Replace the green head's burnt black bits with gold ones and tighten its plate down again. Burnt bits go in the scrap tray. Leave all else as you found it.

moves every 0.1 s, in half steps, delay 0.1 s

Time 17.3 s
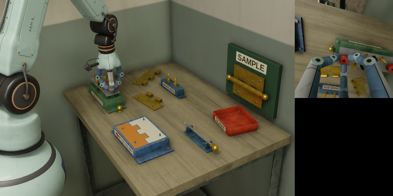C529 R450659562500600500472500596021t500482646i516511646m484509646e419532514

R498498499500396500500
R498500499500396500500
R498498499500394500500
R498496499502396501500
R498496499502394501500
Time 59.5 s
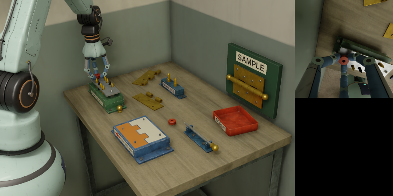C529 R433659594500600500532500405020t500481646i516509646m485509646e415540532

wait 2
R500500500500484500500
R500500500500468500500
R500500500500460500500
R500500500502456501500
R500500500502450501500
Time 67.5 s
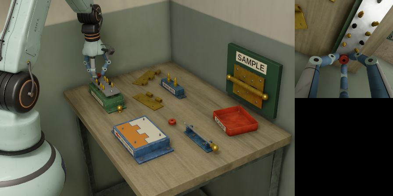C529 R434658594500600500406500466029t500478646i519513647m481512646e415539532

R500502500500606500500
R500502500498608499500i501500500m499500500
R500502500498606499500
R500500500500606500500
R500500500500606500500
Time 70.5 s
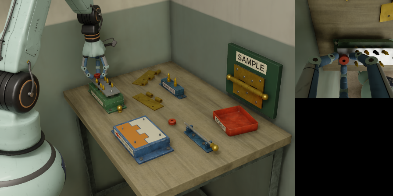C529 R433659594500600500496500400032t500476647i521513647m479512646e415540532

R500500500500438500500t500505500i496497500
R500500500502410501500t500501500i495497500m504498500
R500500500502394501500i500499500
R500500500500392500500t500503499i496497498m503498499
R500500500500392500500t500508497i491494495m508496496
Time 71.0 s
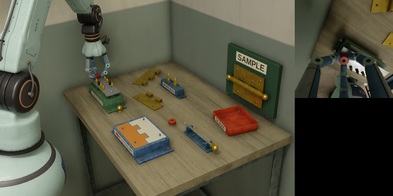C529 R434658594500600500557500418024t500480647i517510648m483510647e415539532

R500500500502394501500t500512495i486492492m512493493
R500498500502394501500i486491492m513493493
R500498500502392501500
R500498500500392500500t500511495
R500498500500392500500
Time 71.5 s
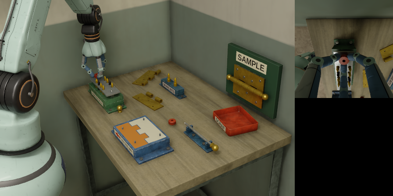C529 R434658594500600500600500506021t500481646i516510646m484509646e415539532

R500498500502392501500
R500498500502394501500
R500498500500392500500
R500498500500392500500
R500498500502392501500
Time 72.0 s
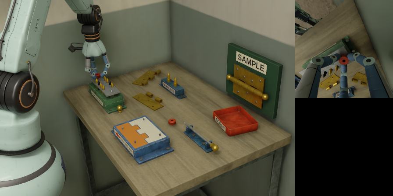C529 R434658594500600500547500588021t500482646i516510646m484509646e415539532

R500498500502392501500
R498498499500392500500
R498498499500392500500
R500498500500392500500
R500498500502394501500
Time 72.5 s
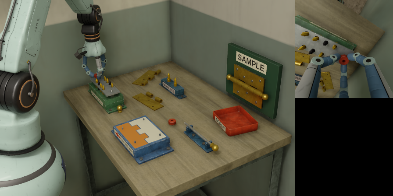C529 R434658594500600500449500586021t500482646i516510646m484509646e415539532

R498498499502392501500
R498498499500394500500
R500498500500392500500
R500496500500394500500
R498496499502392501500
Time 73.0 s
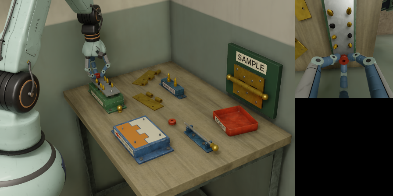C529 R434658594500600500400500501021t500482646i516510646m484509646e415539532

R498494499502394501500
R500494500500392500500
R500494500500400500500
R500494500502438501500
hold
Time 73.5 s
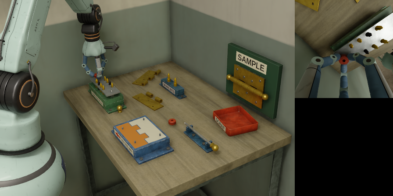C529 R434658594500600499445499416021t500481646i516509646m484509646e415539532

hold
R498494499500500500500
R500500500
hold
Ri487492493m512492493
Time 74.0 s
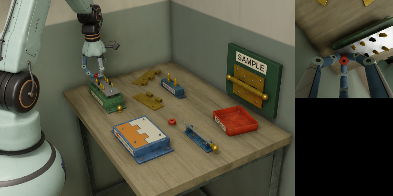C529 R434658594500600500454500411021t500482646i516510646m484509646e415539532

hold
Rt500509496i489493494m510493494
R500496500500504500500t500504499i495497498m504497498
R500494500500508500500t500499500i501500500m500501500
R498494499500520500500t500497500i502501500m498501500
R500496500500538500500t500496500i503502500m497502500
R500500500498564499500
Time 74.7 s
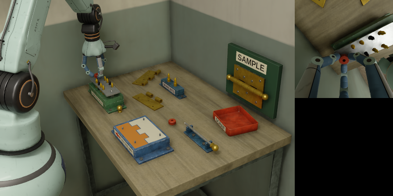C529 R433658594500600500446500416025t500479647i518510647m483510646e415539531

R500502500498590499500t500498500m498501500
R500502500500602500500i501501500
R500502500500604500500m499500500
R500502500498604499500
R500502500498606499500
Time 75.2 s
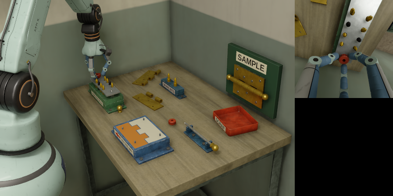C529 R434658594500600500402500481031t500476647i520512647m480512646e415539531

R500502500500606500500
R500500500500606500500
R500500500500606500500
R500500500500606500500
R500500500497606501500
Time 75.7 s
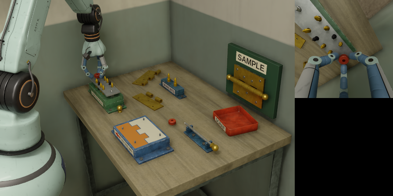C529 R434658594500600500432500573031t500476647i520512647m480512646e415539531

R500500500497606501500
R500500500500606500500
R500500500500604500500
R500500500500606500500
R500500500498606499500
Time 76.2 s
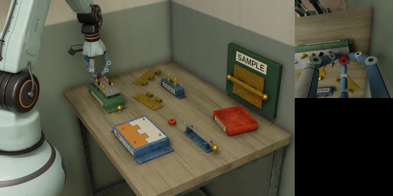C529 R433658594500600500525500597031t500476647i520512647m480512646e415539532

R500500500498606499500
R500500500500604500500
R500500500500606500500
R500500500500606500500
R500500500498606499500
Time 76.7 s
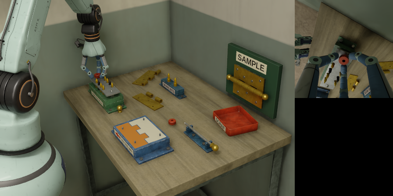C529 R434658594500600500595500531031t500476647i520512647m480512646e415539532

R500500500498606499500
R500500500500606500500
R500500500500604500500
R500500500498606499500
R500500500498606499500
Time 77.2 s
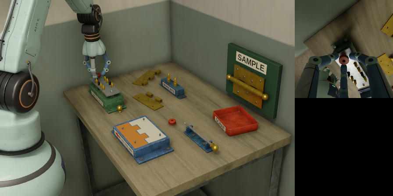C529 R434658594500600500577500436031t500476647i520512647m480512646e415539532

R500500500500606500500
R500500500500604500500
R500500500498570499500
R500500500498528499500
hold
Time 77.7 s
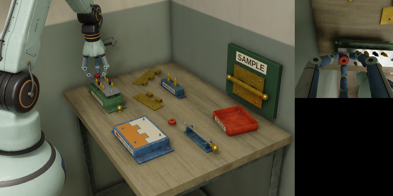C529 R434658594500600500498500400031t500476647i520512647m480512646e415539532

hold
R500500500500488500500t500505500i495497500m504498501
R500500500502470501500
R500500500502438501500t500505500i495497500m504498500
R500500500500408500500t500501500i499499500m506497500
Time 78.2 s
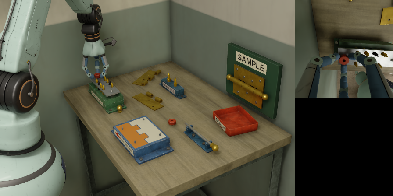C529 R434658594500600500507500400025t500480647i518511647m482510647e415539532

R500500500500394500500t500504499i496497498m505497498
R500500500502392501500t500508496i490494495m510495495
R500500500502394501500t500512495i485491492m514492492
R500500500502394501500t500512495i485491492m514492492
R500498500500392500500t500511495i486491492
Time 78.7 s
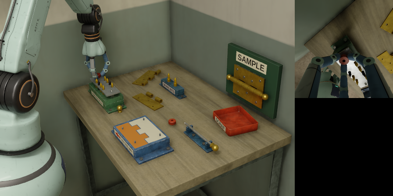C529 R434658594500600500585500448022t500481647i516510647m484509647e415539532

R500498500500394500500
R500498500502392501500
R500498500502392501500
R500498500502392501500
R500498500500394500500
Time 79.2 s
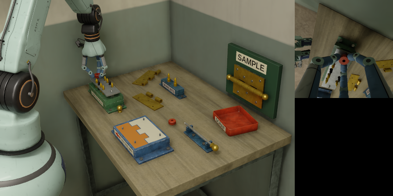C529 R434658594500600500589500546021t500482647i516510647m484509647e415539531

R500498500500392500500
R500498500500392500500
R500498500502392501500
R500498500502392501500
R500498500500392500500
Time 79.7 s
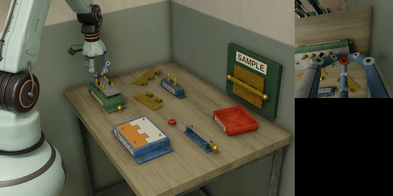C529 R434658594500600500508500600021t500482647i516510647m484509647e415539531

R500498500500394500500
R500498500502392501500
R500498500502392501500
R500498500500392500500
R500498500500394500500
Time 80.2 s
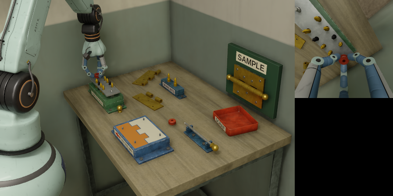C529 R434658594500600500419499558021t500482647i516510647m484509647e415539531

R500498500502392501500
R500496500502394501500
R500496500500394500500
R500494500500392500500
R500494500502390501500
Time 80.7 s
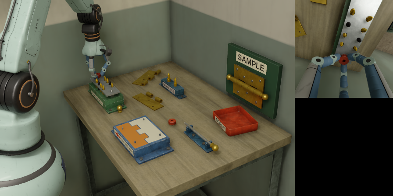C529 R434658594500600500408499462021t500482647i516510647m484509647e415539532

R500494500502402501500
R500494500502440501500
R500494500500478500500
hold
hold
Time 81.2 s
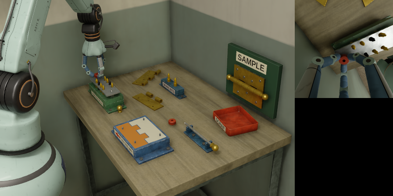C529 R434658594500600499454499411021t500482647i516510647m484509647e415539531

R500500500
hold
hold
hold
R500496500500504500500t500507497i492494496m508495496
R500494500500510500500t500501499i499499499m501499499
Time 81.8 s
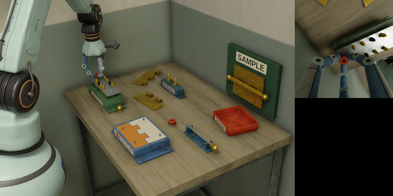C529 R434658594500600499454499411021t500482647i516510647m484509647e415539532

R500494500500524500500t500498500i501501500m499501500
R500496500500544500500t500496500i503502500m497502500
R500498500500570500500t500496500i503502500m496502500
R500502500500592500500
R501502498498604499500
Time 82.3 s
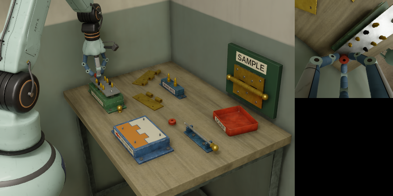C529 R434657594500600500426500433029t500478647i519511647m481512647e415539531

R501502498498606499500t500499500
R500502500498606499500
R498502499500604500500
R500502500500606500500
R500500500498606499500
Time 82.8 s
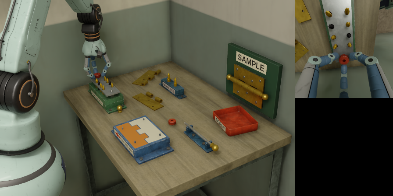C529 R434658594500600500403500525032t500476647i521512647m479512647e415539531

R500500500498604499500
R500500500500604500500
R500500500500606500500
R500500500500606500500
R500500500500604500500
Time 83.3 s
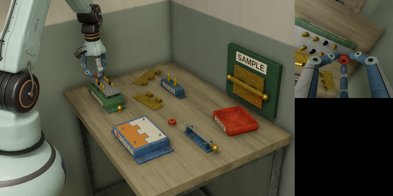C529 R434658594500600500470500595033t500476647i521512647m479512647e415539531

R500500500500606500500
R500500500499606502500
R500500500499604502500
R500500500498604499500
R500500500498606499500
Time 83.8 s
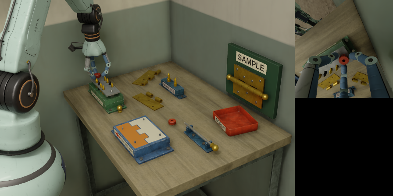C529 R434658594500600500564500577033t500476647i521512647m479512647e415539531

R500500500500606500500
R500500500500604500500
R500500500498606499500
R500500500498606499500
R500500500500606500500
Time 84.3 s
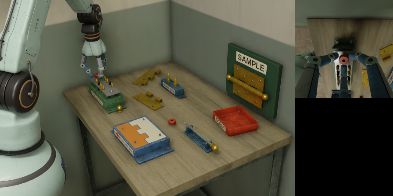C529 R434658594500600500599500487033t500476647i521512647m479512647e415539532

R500500500500606500500
R500500500498604499500
R500500500498604499500
R500500500500606500500
R500500500501600498500
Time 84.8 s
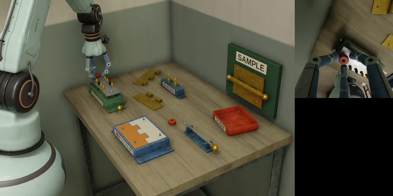C529 R434658594500600499542500409033t500476647i521512647m479512647e415539532

R500500500498560499500
R500500500500520500500
R500500500
hold
R500500500500498500500t500505500i494497500m505497500
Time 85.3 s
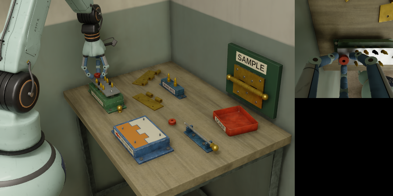C529 R434658594500600500496500400033t500476647i521512647m479512647e415539531

R500500500500488500500
R500500500500472500500t500505500i494496499m506497499
R500500500500440500500t500505500m506497499
R500500500500408500500t500504498i494496497m506497497
R500500500500394500500t500508496i489493494m511494494
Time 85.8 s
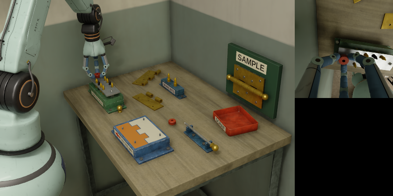C529 R434658594500600500520500402023t500480647i517510648m483510647e415539531

R500500500500394500500t500511494i484490491m515491492
R500498500502392501500i485491492
R500498500502392501500m514492493
R500498500500394500500
R500498500500392500500
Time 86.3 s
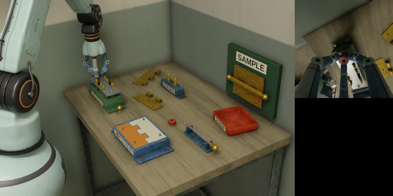C529 R434658594500600500594500465021t500481646i516509647m484509647e415539531

R500498500500392500500
R500498500502392501500
R500498500502392501500
R500498500500392500500
R500498500500392500500
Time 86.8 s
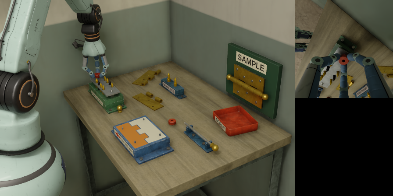C529 R434658594500600501579500562021t500481646i516509647m484509647e415539531

R501498498500394500500
R501498498500392500500
R500498500500394500500
R500498500502392501500
R500498500502392501500
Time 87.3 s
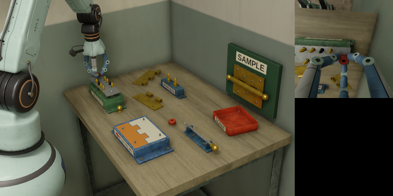C529 R434658594500600500488500599021t500481646i516509647m484509647e415539531

R501498498500394500500
R500498500500392500500
R500498500500392500500
R500498500500394500500
R500496500500392500500
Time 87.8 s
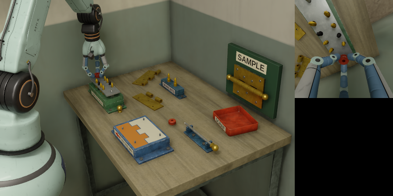C529 R434658594500600500409500541021t500481646i516509647m484509647e415539531

R500496500502394501500
R500496500502394501500
R500494500502392501500
R500494500500392500500
R500494500501400498500
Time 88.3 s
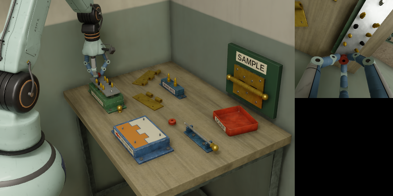C529 R434658594499600500418499443021t500481646i516509647m484509647e415539531

R500494500503436499500
hold
R500494500500498500500
hold
R500500500
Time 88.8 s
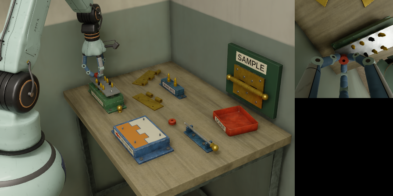C529 R434657594500600500453500412021t500481646i516509647m484509647e415539531

hold
hold
hold
R500496500500504500500t500509496i487493493m511493494
R500492500500510500500t500504499i495497498m505497498
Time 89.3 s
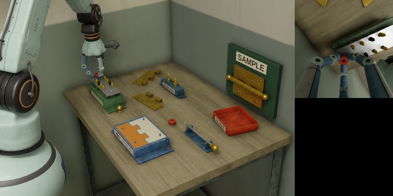C529 R434658594500600500453500412021t500481646i516509647m484509647e415539531

R500494500500524500500t500499500i501500500m499500500
R500496500500542500500t500497500i502501500m498501500
R500498500500570500500t500496499i503502499m496502499
R500500500500594500500
R500502500498602499500t500499500i502502500m498501500
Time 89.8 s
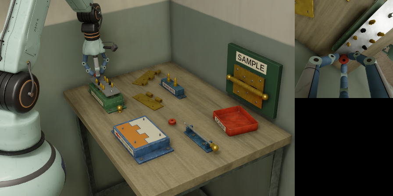C529 R434657594500600500420500440028t500477646i519511647m481511647e415539531

R500502500498606499500i502502500m498501500
R498502499500606500500t500500501i502501500
R498502499500604500500t500499500i501500500
R500502500499604502500
R500502500499606502500
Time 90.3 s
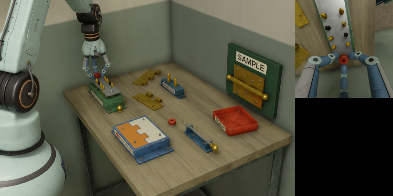C529 R433657594500600500406500535033t500476647i521512647m479513647e415539531

R500500500498606499500
R500500500498606499500
R500500500500606500500m501500500
R500500500500604500500
R500500500498606499500
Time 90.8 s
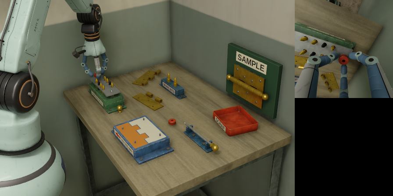C529 R433658594500600501479500598033t500476646i521512647m479513647e415539531

R500500500498606499500
R500500500500606500500
R500500500500606500500
R500500500500604500500
R500500500500604500500
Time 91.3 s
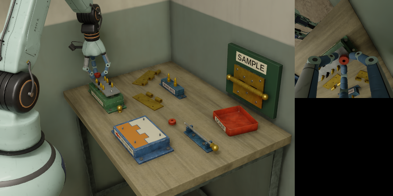C529 R433658594500600500571500570033t500476646i521512647m479513647e415539531

R500498500500606500500
R500498500500606500500
R500500500498606499500
R500500500498606499500
R500500500500606500500
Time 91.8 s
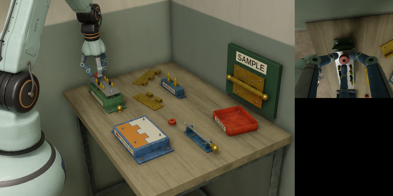C529 R433657594500600500597500477033t500476646i521512647m479513647e415539531

R500500500500606500500
R500500500500604500500
R500500500500606500500
R500500500498606499500
R500500500498598499500
